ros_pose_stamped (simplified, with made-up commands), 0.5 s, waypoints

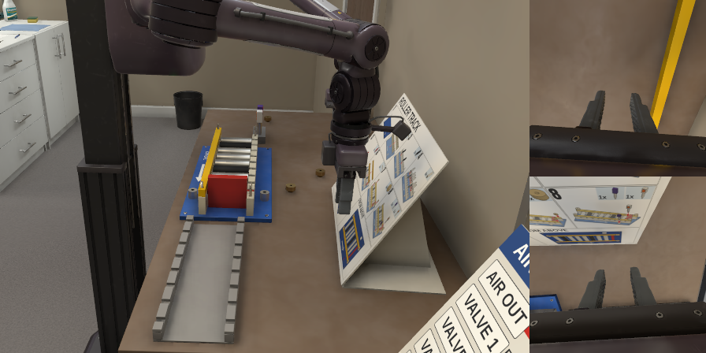R 435 -399 144, 0 0 -100, 0 -100 0, 33. L 522 224 64, 0 -3 -100, 100 1 0, 33. Base. Camera 286 -1234 573, 1 91 -42, 100 1 3
right_pose: {position: {x: 0.4353, y: -0.3988, z: 0.1441}, orientation: {x: 1.000, y: 0.001, z: -0.001, w: 0.001}}
right_gripper: {position: 0.0329}
left_pose: {position: {x: 0.5219, y: 0.2238, z: 0.0639}, orientation: {x: 0.705, y: 0.709, z: -0.010, w: 0.007}}
left_gripper: {position: 0.0333}
base: {forward: 0.0000, left: 0.0000, turn_left: 0.000}

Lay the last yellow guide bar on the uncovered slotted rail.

right_pose: {position: {x: 0.4357, y: -0.3983, z: 0.1442}, orientation: {x: 1.000, y: 0.001, z: -0.001, w: 0.002}}
left_pose: {position: {x: 0.6029, y: 0.3252, z: 0.0473}, orientation: {x: 0.706, y: 0.709, z: -0.002, w: 0.001}}
